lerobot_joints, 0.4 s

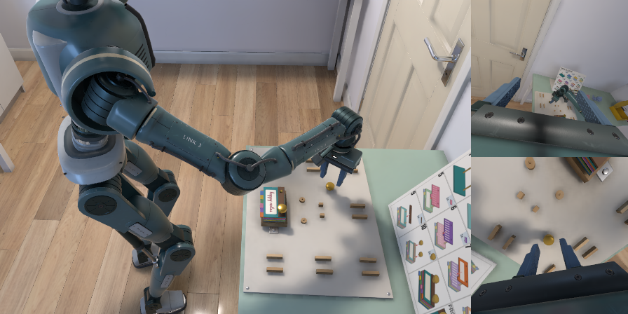R joints 56 34 -52 62 58 -91 -17, 567 -304 51, 0 2 -100, -58 82 1, 40. L joints 88 41 -33 122 76 -83 -128, 436 99 562, 72 -60 -36, -54 -80 26, 110. Torso joints 435. Base. Camera 105 -922 915, 19 66 -73, 95 -30 -1
{"right_j1.pos": 55.7, "right_j2.pos": 33.6, "right_j3.pos": -51.7, "right_j4.pos": 62.2, "right_j5.pos": 58.2, "right_j6.pos": -90.8, "right_j7.pos": -16.6, "right_grip.pos": 37, "left_j1.pos": 88.3, "left_j2.pos": 41.4, "left_j3.pos": -33.1, "left_j4.pos": 121.8, "left_j5.pos": 75.6, "left_j6.pos": -83.3, "left_j7.pos": -128.0, "left_grip.pos": 100, "t1.pos": 434.7, "forward.pos": 0.0, "left.pos": 0.0, "turn_left.pos": 0.0}

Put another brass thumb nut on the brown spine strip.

{"right_j1.pos": 55.4, "right_j2.pos": 33.4, "right_j3.pos": -51.3, "right_j4.pos": 61.8, "right_j5.pos": 57.7, "right_j6.pos": -90.6, "right_j7.pos": -14.3, "right_grip.pos": 37, "left_j1.pos": 88.3, "left_j2.pos": 41.4, "left_j3.pos": -33.1, "left_j4.pos": 121.8, "left_j5.pos": 75.6, "left_j6.pos": -83.3, "left_j7.pos": -128.0, "left_grip.pos": 100, "t1.pos": 434.6, "forward.pos": -0.1, "left.pos": 0.1, "turn_left.pos": 0.0}
